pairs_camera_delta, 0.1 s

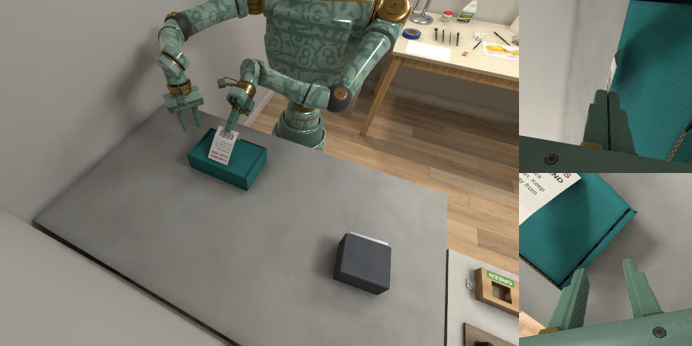R -229 -159 827, 6 71 70, -88 38 -30, 36. L -100 -146 806, -38 92 -6, 23 16 96, 0. Base. Camera 707, 0 -60 -80

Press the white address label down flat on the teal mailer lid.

R: position x=+11 y=+7 z=-6 rotation rx=+0.6 ry=+0.8 rz=-0.6 | L: position x=+5 y=+10 z=+22 rotation rx=+0.2 ry=-0.3 rz=+0.2 | base forward=+0 left=+0 turn_left=+0.0
